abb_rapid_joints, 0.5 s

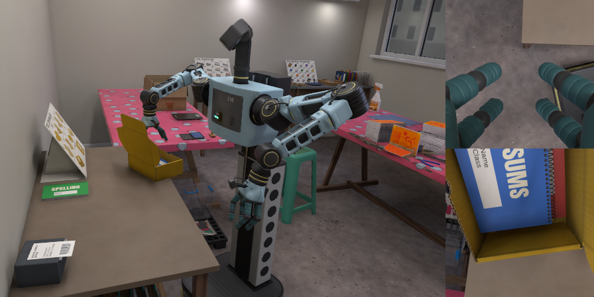R joints 75 122 -93 137 84 -73 15, 239 -435 140, 0 0 -100, 100 0 0, 112, tips 19 -81 121, 19 83 121, -19 82 121, -19 -82 121. L joints 32 119 -58 136 -93 39 -76, 340 392 151, 32 -8 -95, -24 -97 0, 30, tips 19 23 131, 19 -23 131, -19 -23 131, -19 23 131. Torso joints 693. Base. Camera 988 1105 729, -58 -74 -34, -80 60 6
T_ROB_R: MoveAbsJ [74.6,122.3,-93.1,136.6,83.8,-73.0,15.2], vmax, fine, tool0;
T_ROB_R: g_MoveTo 111.7;
T_ROB_R: Set_thumb [19.0,-81.3,121.1];
T_ROB_R: Set_index [18.6,83.1,120.8];
T_ROB_R: Set_middle [-18.6,81.8,120.9];
T_ROB_R: Set_ring [-18.6,-81.9,121.1];
T_ROB_L: MoveAbsJ [32.0,118.8,-58.3,135.8,-93.4,38.8,-76.4], vmax, fine, tool0;
T_ROB_L: g_MoveTo 29.9;
T_ROB_L: Set_thumb [18.9,23.1,131.0];
T_ROB_L: Set_index [18.6,-23.0,130.6];
T_ROB_L: Set_middle [-18.6,-23.3,130.8];
T_ROB_L: Set_ring [-18.6,23.0,131.3];
Set_torso [692.8];
Set_base [0.0,0.0,0.0];

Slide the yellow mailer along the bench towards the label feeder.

T_ROB_R: MoveAbsJ [74.6,122.2,-93.1,136.6,83.7,-73.0,15.3], vmax, fine, tool0;
T_ROB_R: Set_thumb [19.0,-82.3,120.4];
T_ROB_R: Set_index [18.6,83.9,119.7];
T_ROB_R: Set_middle [-18.6,82.2,120.7];
T_ROB_R: Set_ring [-18.6,-81.9,121.4];
T_ROB_L: MoveAbsJ [32.0,118.7,-58.3,135.8,-93.3,38.7,-76.5], vmax, fine, tool0;
T_ROB_L: g_MoveTo 30.1;
T_ROB_L: Set_thumb [18.9,23.7,130.9];
T_ROB_L: Set_middle [-18.6,-23.7,130.8];
Set_base [0.0,1.0,2.0];
